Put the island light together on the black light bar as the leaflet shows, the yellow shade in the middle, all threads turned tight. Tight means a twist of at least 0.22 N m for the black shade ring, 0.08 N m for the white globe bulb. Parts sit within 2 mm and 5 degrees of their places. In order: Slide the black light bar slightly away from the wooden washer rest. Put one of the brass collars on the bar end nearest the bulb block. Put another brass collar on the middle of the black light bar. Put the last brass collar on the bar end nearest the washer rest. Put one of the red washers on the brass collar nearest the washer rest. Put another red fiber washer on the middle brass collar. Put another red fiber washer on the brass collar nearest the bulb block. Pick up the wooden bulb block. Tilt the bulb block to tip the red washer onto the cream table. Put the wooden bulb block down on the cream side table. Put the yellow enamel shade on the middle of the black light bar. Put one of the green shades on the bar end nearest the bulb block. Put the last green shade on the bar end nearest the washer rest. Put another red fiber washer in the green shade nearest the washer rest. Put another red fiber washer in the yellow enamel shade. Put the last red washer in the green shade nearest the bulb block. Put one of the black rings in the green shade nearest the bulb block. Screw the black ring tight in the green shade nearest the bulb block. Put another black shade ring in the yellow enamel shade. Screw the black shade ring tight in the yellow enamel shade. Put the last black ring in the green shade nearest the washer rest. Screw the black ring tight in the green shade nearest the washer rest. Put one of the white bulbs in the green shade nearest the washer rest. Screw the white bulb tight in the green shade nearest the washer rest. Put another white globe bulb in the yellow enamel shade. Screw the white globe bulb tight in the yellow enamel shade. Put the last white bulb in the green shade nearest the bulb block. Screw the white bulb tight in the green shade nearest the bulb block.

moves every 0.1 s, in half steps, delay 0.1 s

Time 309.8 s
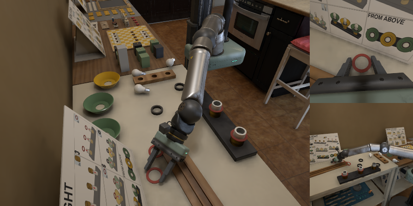C541 R494648332448565445427500569054e550588450

R533434565503524495500e529378527
R545450591505530494500
R550474610505532494500
R557484617505532494500
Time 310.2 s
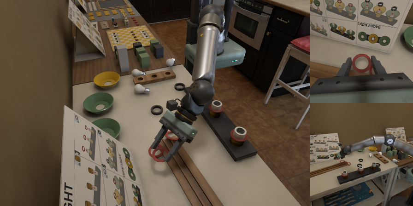C541 R502636348441568456441501581054e560561457

R555484619505534496500
R555484617504536499500
R557484617504538499500
R557484618504538499500
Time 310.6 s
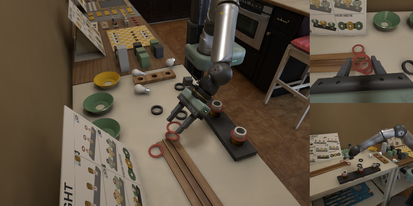C541 R515633374433569473463501593054e573544466

R557486617502536499500
R557484617502536501500
R557484618503536503500
R558484616503536503500
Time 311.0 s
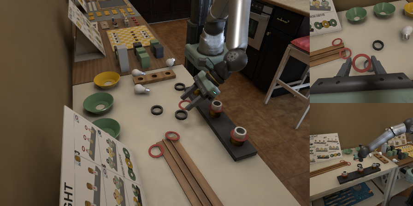C541 R527629400428569493490500599054e583533477

R556484615501534504500
R555484613502530506500
R553488605502526506500
R537506572501522504500
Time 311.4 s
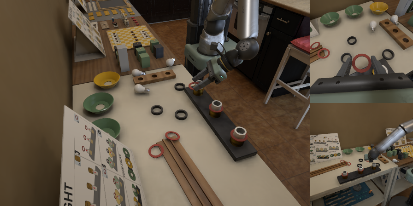C541 R540625425426567510513500599054e589526488

R519524540503516503500
R509522516502508501500
hold
hold
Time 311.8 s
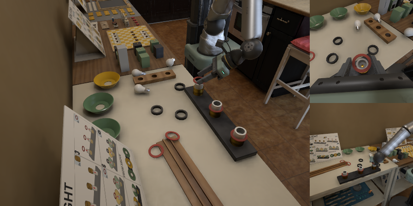C541 R544629433426565517522500598054e590527487

hold
R500510500
R498518501
R499518498
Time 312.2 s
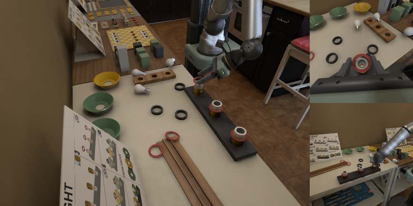C541 R544630433426565517522500598054e590527486

R499514498
R500508500
hold
R500500500
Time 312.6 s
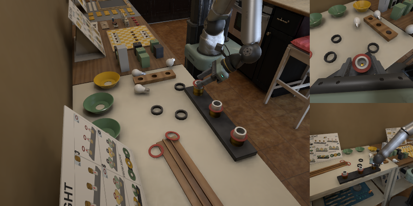C541 R544633433426565517522499598054e591528484

hold
hold
R500504500
R500510500
R500512500
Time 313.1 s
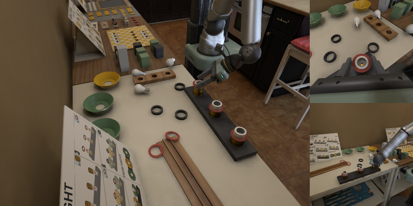C541 R544634432426565517522500598054e591529484

R500510500
R500510500
R500512500
R500512500
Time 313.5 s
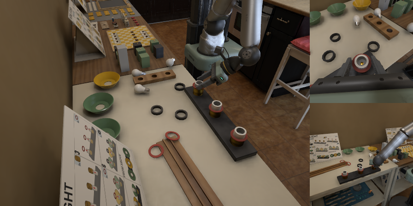C541 R544636432426565517522500598054e591530482

R500510500
R500506500
hold
hold
R500502500500500500510
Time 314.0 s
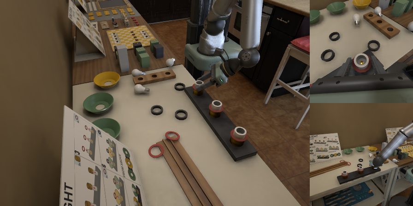C541 R544637432426565517522500598054e591530481

hold
hold
hold
R500490500
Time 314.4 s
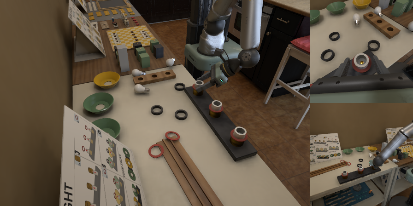C541 R544638432426565517522500598064e591531481

R500472500
R500460500
R500460500
R500472500
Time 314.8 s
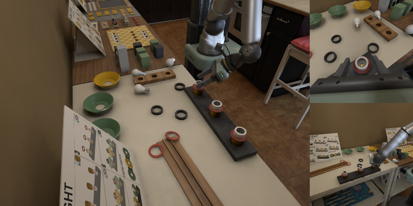C541 R544630432426565517522500598064e590527486

R500488500
hold
hold
B499500500
B491500500
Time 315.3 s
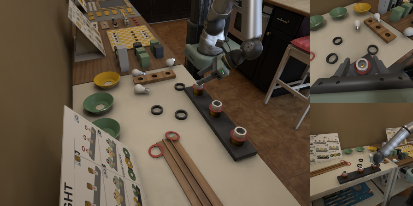C541 R544629433426565517522500598064e590527487

B476500500
B461500500
B452500500
B449500500
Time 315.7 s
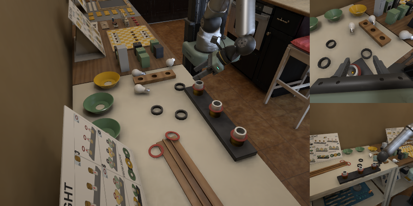C541 R539629447426565517522499598064e586527501

B454500500
B466500500
B482500500
hold
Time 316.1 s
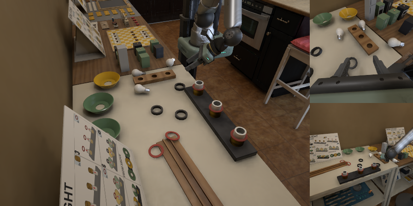C541 R535629462426565517522500598064e581527517

hold
hold
hold
hold
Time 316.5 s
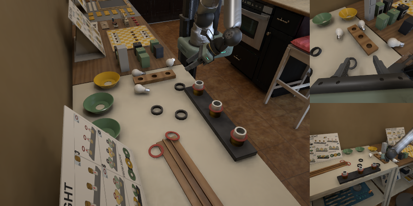C541 R535629462426565517522500598064e581527516

R487502512500492500500
R473504527499482502500
R457506543498468507500
R445510552499456509510
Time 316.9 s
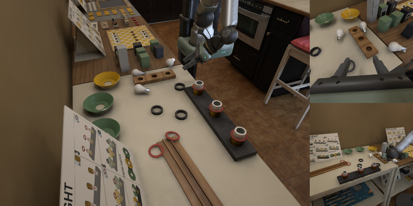C541 R529630467423563506508501600064e580523522

R444512555499452511500
R451516551500454513500
R470524532499464511500
R487528512500478506500
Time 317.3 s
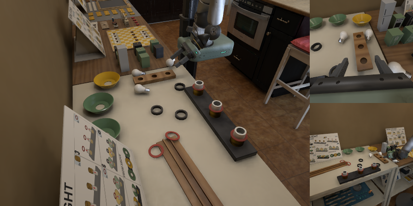C541 R519634478420557479475501597074e577520529

R496518501501490502500
R498504501500496500500
hold
R500500500
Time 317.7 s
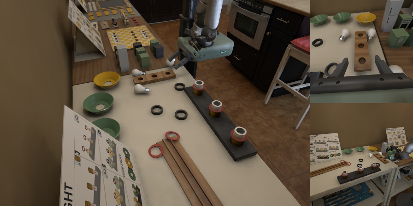C541 R518636478421556475470500595074e577520528

R500504500
R496522499
R493540496501500502500
R492548494
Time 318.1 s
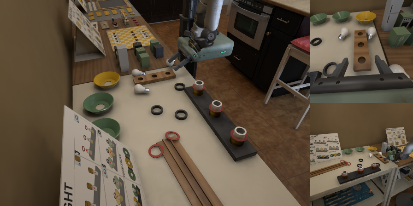C541 R517641478421556476470500596074e578523521

R493546496
R491542499
R493536498
R498520499
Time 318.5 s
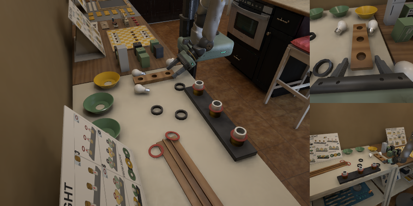C541 R515650477420556476470500596074e578530510

R499506498
hold
R500500500500502500473
hold
